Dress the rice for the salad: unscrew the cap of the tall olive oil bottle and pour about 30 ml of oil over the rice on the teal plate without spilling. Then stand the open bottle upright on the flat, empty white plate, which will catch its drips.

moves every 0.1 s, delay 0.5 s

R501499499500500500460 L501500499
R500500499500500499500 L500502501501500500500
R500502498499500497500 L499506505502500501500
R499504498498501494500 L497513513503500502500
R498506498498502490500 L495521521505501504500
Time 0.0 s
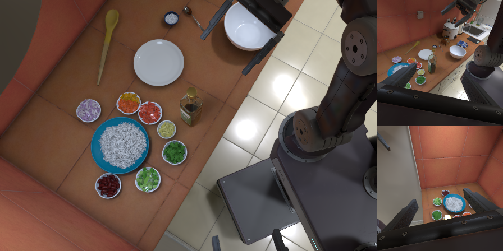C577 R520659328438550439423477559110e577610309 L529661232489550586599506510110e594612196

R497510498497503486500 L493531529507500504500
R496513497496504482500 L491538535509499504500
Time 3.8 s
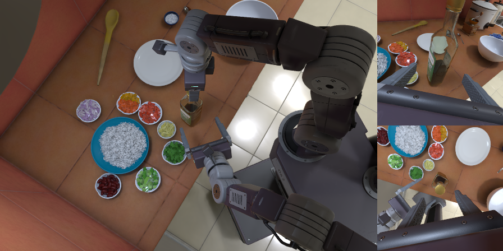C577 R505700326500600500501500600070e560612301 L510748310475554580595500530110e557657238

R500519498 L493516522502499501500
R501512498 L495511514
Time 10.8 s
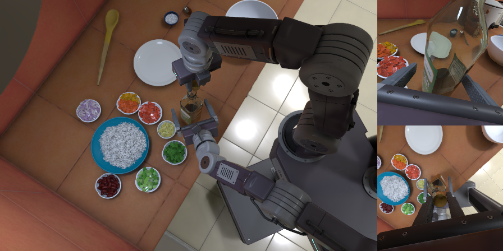C577 R507704330500600500592500540032e560612302 L502764331474550583595500530110e559688246

R510528509501548499500 L515474455497501499500
R506530505501548499500 L519473454497501499500
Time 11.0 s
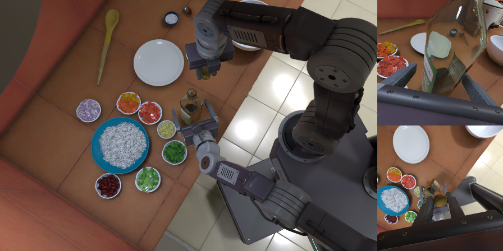C577 R515705338499600499598501519032e563611304 L502764330474550582595500530110e558687246

R504531502501548500500 L523473455498501499500
R502531501501548501500 L528474457
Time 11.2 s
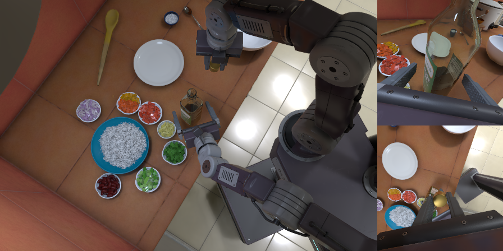C577 R521707344499600499599501486032e564611306 L503761327474551582595500530110e557680245

R502530499500548500500 L531474459499501499500
R501530499500548500500 L534474462
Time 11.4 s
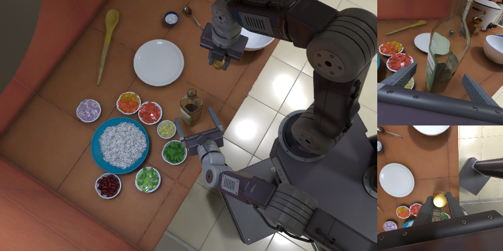C577 R524713347500600499588500452032e563612309 L506757319474552581595500530110e556670242

R500530499501547500500 L536475465500501499500
R500530499501547500500 L534478470
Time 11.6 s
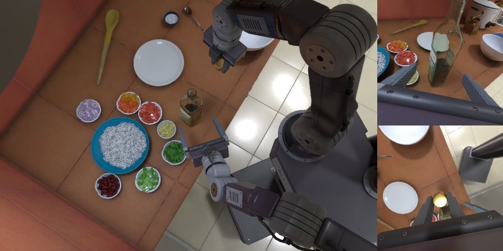C577 R525719349501600500566499424032e561614312 L509751309474554580595501530110e556660238

R501531499501548501500 L529482476
R501533499501548501500 L520488484501501500500
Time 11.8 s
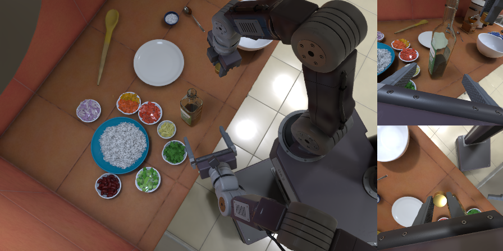C577 R525726349500600500535500406032e558616315 L515745299474554580595501530110e557651233

R501535499500547500500 L513493491
R500541499500545500500 L506496496
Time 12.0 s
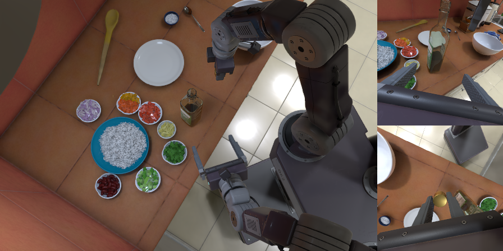C577 R525733349501600499500499400032e555618318 L521740291474555580595501530110e560643228

R500547500501541501500
R501551499501529501500 L501500499
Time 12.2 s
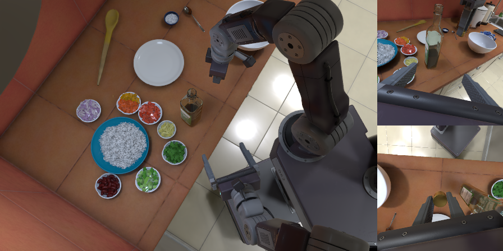C577 R525740349501600500466500406032e552621321 L529735285475555580595500530110e563636224

R501551499501517501500
R501544499500508500500
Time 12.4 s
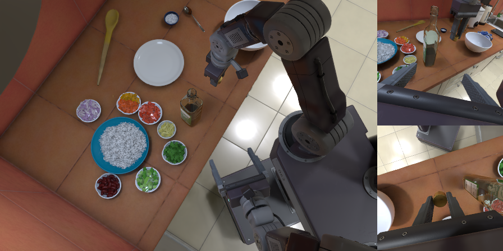C577 R525747349500600500435500424032e548625325 L533732281475555580595501530110e565633222

R501533499 L501499499
R501521499501500501500
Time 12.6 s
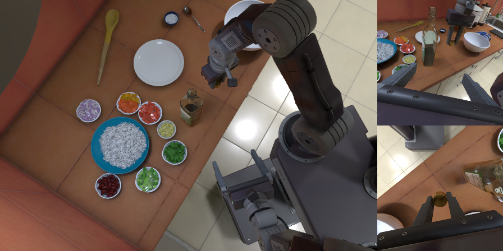C577 R525756349501600499414500450032e544631329 L535731280475554580595500530110e565632221

R501512499
R501505499
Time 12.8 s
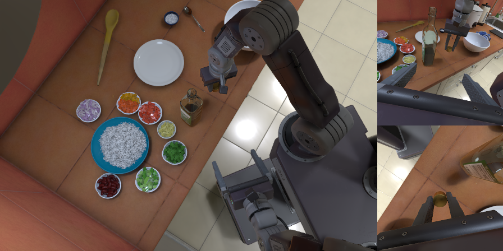C577 R525767349500600500404500471032e540639334 L535731280475554580596500530110e565632221

hold
hold
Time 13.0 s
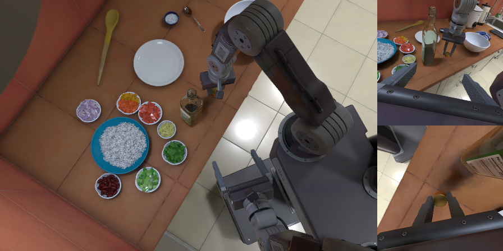C577 R525778349501600499403500478032e536648338 L535732280475554580596500530110e565632221

hold
hold
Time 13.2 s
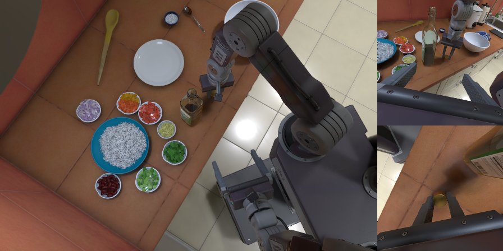C577 R525783349500600500402500478032e535652339 L535731280475554580596500529110e565632221

hold
hold
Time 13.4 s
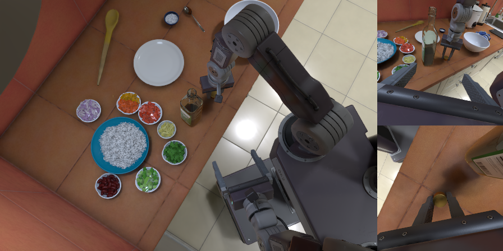C577 R525784349500600500402500478032e534654340 L535731280475554580596500529110e565632221

hold
R501500499500500500540
R501500499500500500540
R501500499500500500540
R500499499500500500540
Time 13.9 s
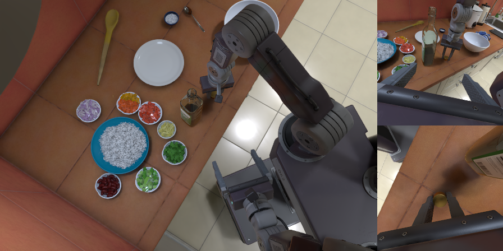C577 R525784349500600500403500478032e534654340 L535731280475554580596500529110e565632221

R500499499500500500539
hold
L501500499
hold
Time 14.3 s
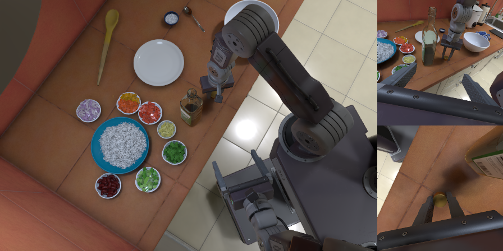C577 R525784349500600500402500478042e534654340 L535731280475554580596500529110e565632221

R501499500
hold
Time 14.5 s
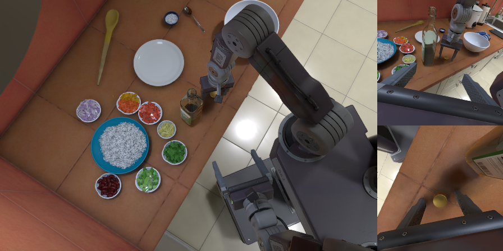C577 R525785349500600500402500478072e534654340 L535731280475554580596500529110e565632221

hold
hold
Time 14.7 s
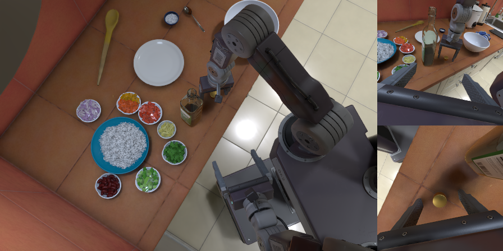C577 R525785349500600500402500478100e534654339 L535731280475554580596500529110e565632221

R501496499
R501491499
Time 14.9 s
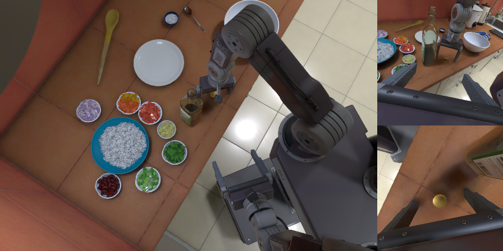C577 R525785349500600500402500478110e534654339 L535732280475554580596500529110e565632221

R501482499499502499500
R501472498497505497500
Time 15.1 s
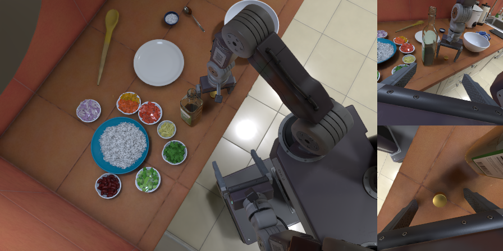C577 R525785349500600500402500478110e534654340 L535732280475554580596500529110e565632221

R502469496491512495500
R501473493484522493500
R498477491478528494500
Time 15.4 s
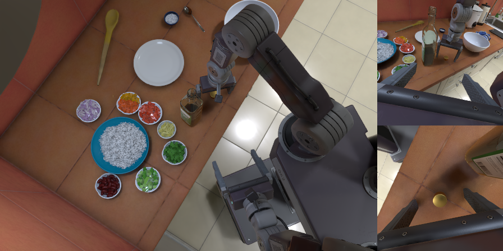C577 R525784349500600500402500478110e534654339 L535732280475554580596500529110e565632221

R496480490474529497500
R494481490472528502500
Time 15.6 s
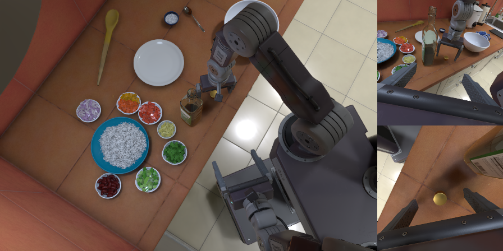C577 R525781349500600500402500479110e535651339 L535732280475554580596500529110e565632221

R492480489473528507500
R491479489474528512500
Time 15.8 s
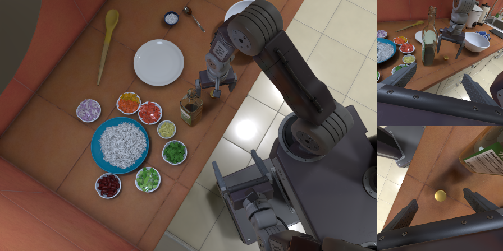C577 R526774348504600494401503487110e537646337 L535732280475554580596500529110e565633221

R489479490476527517500
R488480491479524519500
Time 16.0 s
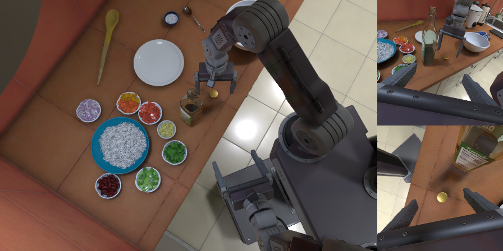C577 R525769347506597478400507506110e540646340 L535732280475554580596500529110e565633221

R489480492484519518500
R491481494489514514500
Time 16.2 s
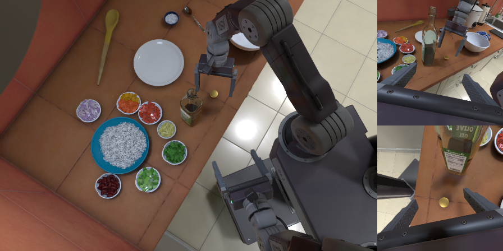C577 R524765345499591459404510525110e544649345 L535732280475554580596500529110e565633221

R493485495494508509500
R495490496498504504500
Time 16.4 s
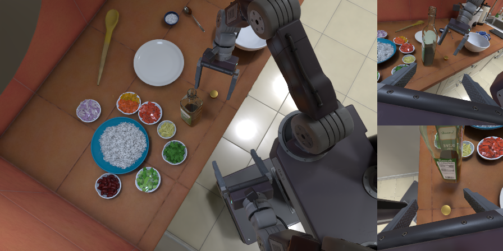C577 R522761343482581445410509542110e550652350 L535732280475554580596500529110e565633221

R498495497
hold
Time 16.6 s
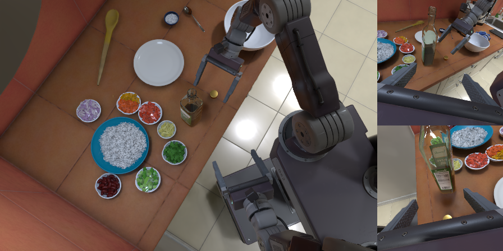C577 R519757341461568438418505557110e557654354 L535732280475554580596500529110e565632221

hold
hold
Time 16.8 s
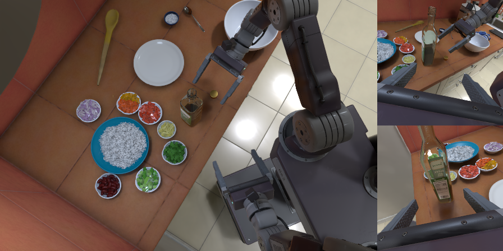C577 R517753340447558438424501565110e561656356 L535732280475554580596500529110e565632221

R498502496499500501500
R494505491
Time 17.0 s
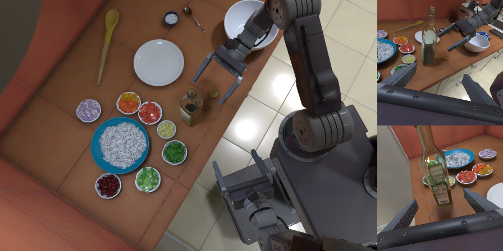C577 R516751339443555439426500568110e562655356 L535732280475554580596500529110e565632221

R487510485499500501500
R482515479499500501500
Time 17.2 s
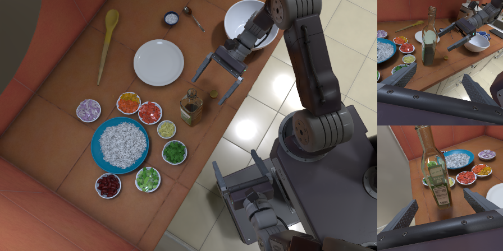C577 R516750339443555439427500568110e562655356 L535732280475554580596500529110e565632221

R478518474499501501500
R477519473499501501500
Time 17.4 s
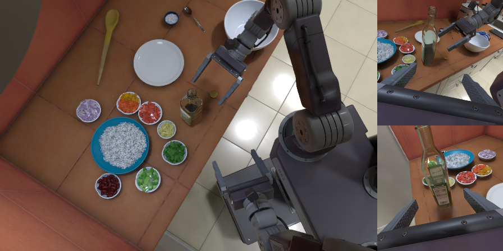C577 R516751339443555439427500568110e562655356 L535732280475554580596500529110e565632221

R480516476499501501500
R484513482499501502500
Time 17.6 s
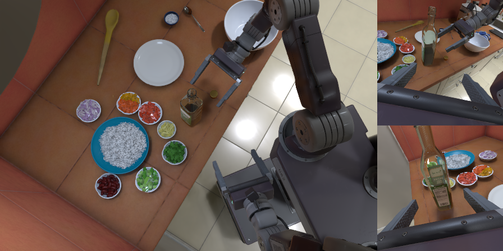C577 R514752337443554438427500568110e561656356 L535732280475554580596500529110e565632221

R489509487
R494505491
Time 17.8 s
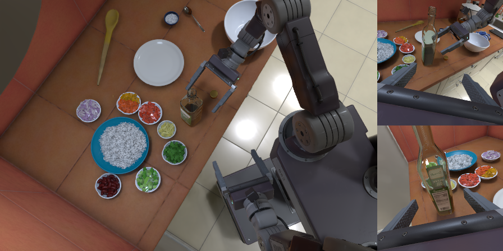C577 R510756332442552437427500568110e557659356 L535732280475554580596500529110e565632221

R498502495
hold
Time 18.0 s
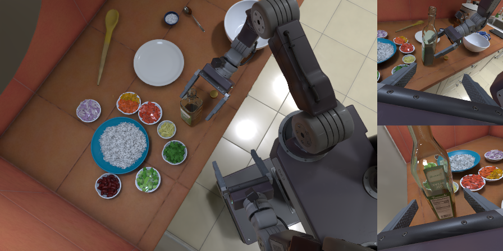C577 R505760326442551437427500568110e552662355 L535732280475554580596500529110e565632221

R500499499
hold
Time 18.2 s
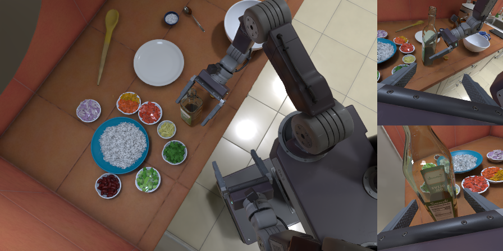C577 R501763323441550437427500569110e549666354 L535732280475554580596500529110e565632221

hold
hold
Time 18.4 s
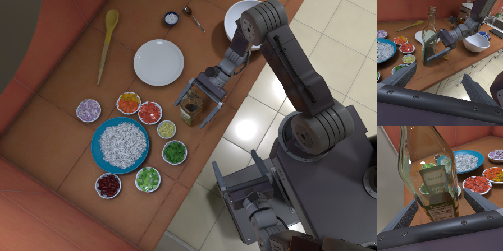C577 R500764321441550437427500569110e547667353 L535732280475554580596500529110e565632221

R501499499500500500460
R501499499500500500460
R501499499500500500460
R501499499500500500460
R500499499500500500460
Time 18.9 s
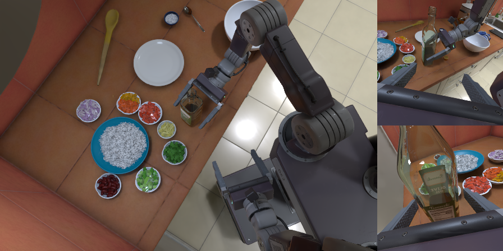C577 R500764321440550437427500569110e547667353 L535732280475554580596500529110e565632221

R500499500500500500490
R500499499500500500490
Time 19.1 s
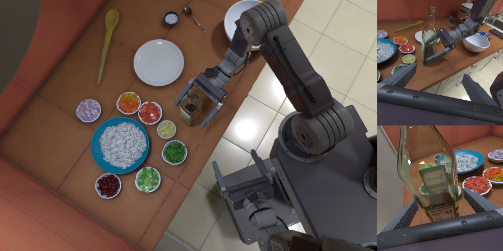C577 R500764321440550437427500569103e547667353 L535732280475554580596500529110e565632221

R501499499500500500490
hold
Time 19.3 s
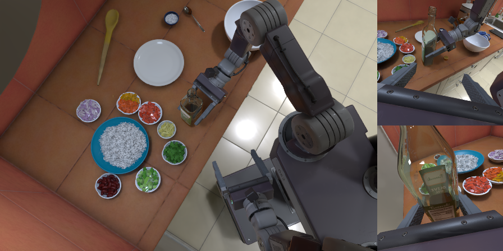C577 R500764321440550437427500569061e547667353 L535732280475554580596500529110e565632221

hold
R501497499
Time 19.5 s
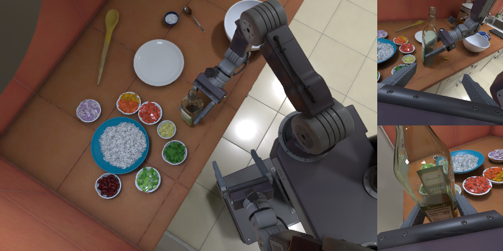C577 R500764321441550437427500569062e547667353 L535732280475554580596500529110e565632221

R500494499
R500486499
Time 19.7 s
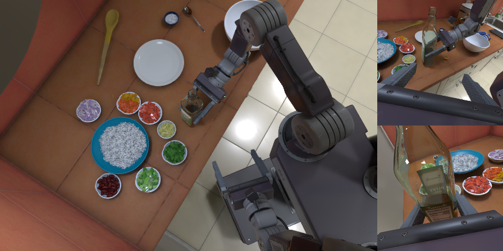C577 R500764321441550437427500569062e547667353 L535732280475554580596500529110e565632221

R501478499
R502472499
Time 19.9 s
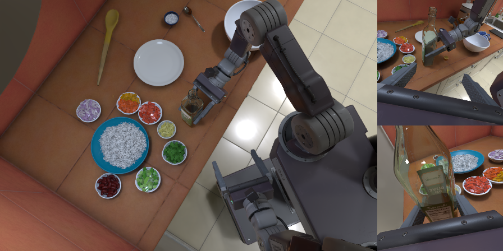C577 R500764321441550437427500569062e547667353 L535732280475554580596500529110e565632221

R502470499
R501475499
